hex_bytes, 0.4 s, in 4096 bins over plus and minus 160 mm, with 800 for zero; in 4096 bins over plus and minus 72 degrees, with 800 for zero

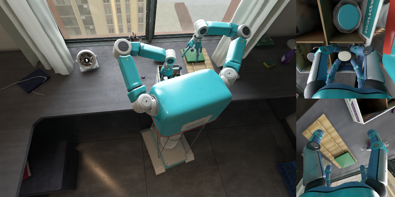R 344 853 868, 1 100 0, -35 0 94, 126, tips 0 -71 123, 71 0 123, 0 70 123, -71 0 123. L 159 951 713, -1 100 -2, 77 0 -64, 37, tips 0 25 123, 25 0 123, 0 -25 123, -29 0 124. Base. Camera 1930, 3 87 50, 100 -4 0

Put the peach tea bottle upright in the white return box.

8008008008008008000008008008008008008008008008008008008007FD7FC74B800800800B4D80080080080080080080080080080F8007F8800800800
